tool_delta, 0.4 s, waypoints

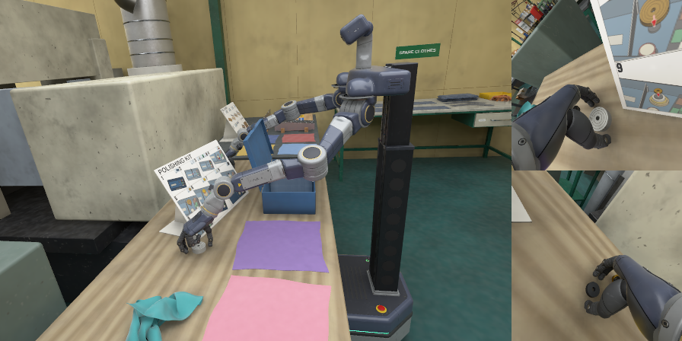R -213 588 1567, -1 100 0, -100 -1 -8, 52, tips 15 13 124, 23 80 125, 6 80 125, -10 40 66, -22 39 60. L -247 588 860, 0 100 0, 96 0 27, 68, tips 15 -5 124, 24 -88 125, 6 -88 126, -10 -40 66, -22 -39 59. Base. Camera 603, -3 35 94, 100 8 0

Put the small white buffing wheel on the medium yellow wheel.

R500500500502500499493t500504500i500496500m500495500r500500499l500500500 L500500500500501500491t500494500i500506500m500504500r500500500l500500499 B500500500
